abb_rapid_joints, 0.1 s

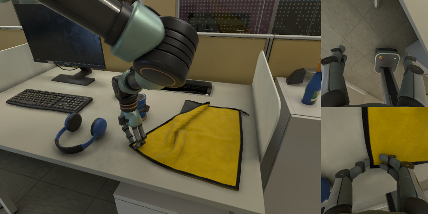R joints -32 53 97 49 -64 168, 256 -491 768, -3 -2 -100, -95 -32 3, 21, tips 0 -19 146, 12 19 147, -12 19 146. L joints 25 0 81 0 -106 90, 544 238 892, 0 0 -100, 0 -100 0, 126, tips 0 75 145, 12 -74 147, -12 -74 147. Torso joints 797. Camera -318 -329 1272, 77 -37 -52, -45 -89 -3
T_ROB_R: MoveAbsJ [-32.3,53.0,96.7,49.2,-63.7,167.6], vmax, fine, tool0;
T_ROB_R: g_MoveTo 21.1;
T_ROB_R: Set_thumb [0.0,-19.3,145.9];
T_ROB_R: Set_index [11.5,18.6,146.5];
T_ROB_R: Set_middle [-11.5,19.3,146.2];
T_ROB_L: MoveAbsJ [24.9,0.0,81.1,-0.2,-106.1,90.0], vmax, fine, tool0;
T_ROB_L: g_MoveTo 126.1;
T_ROB_L: Set_thumb [0.0,75.2,145.4];
T_ROB_L: Set_index [11.5,-74.1,146.5];
T_ROB_L: Set_middle [-11.5,-74.1,146.5];
Set_torso [796.9];

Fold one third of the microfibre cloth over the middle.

T_ROB_R: MoveAbsJ [-32.0,52.4,95.9,49.1,-63.3,166.8], vmax, fine, tool0;
T_ROB_R: g_MoveTo 12.4;
T_ROB_R: Set_thumb [0.0,-13.2,144.9];
T_ROB_R: Set_index [11.5,13.6,146.5];
T_ROB_R: Set_middle [-11.5,15.3,146.2];
T_ROB_L: MoveAbsJ [25.0,-0.2,81.1,-0.3,-106.2,90.0], vmax, fine, tool0;
